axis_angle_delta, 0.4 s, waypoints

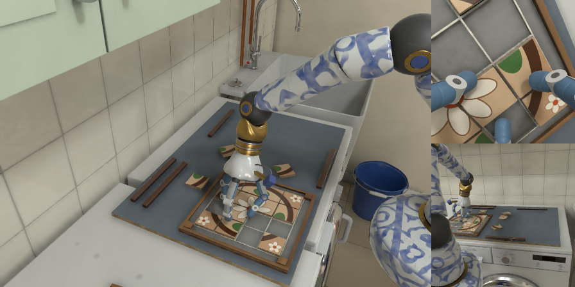R 532 182 48, 0 32 -95, 88 44 15, 57, tips 0 -36 147, 31 18 147, -32 18 146. Base. Camera 307 768 651, 36 -75 -55, -90 -44 2

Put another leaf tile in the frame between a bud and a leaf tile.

position: 1.3 -0.7 2.5; gripper: 5.8; thumb: 0.0 -0.1 0.0; index: 0.0 0.0 0.0; middle: -0.1 0.0 0.0
base: 0.0 0.0 0.0
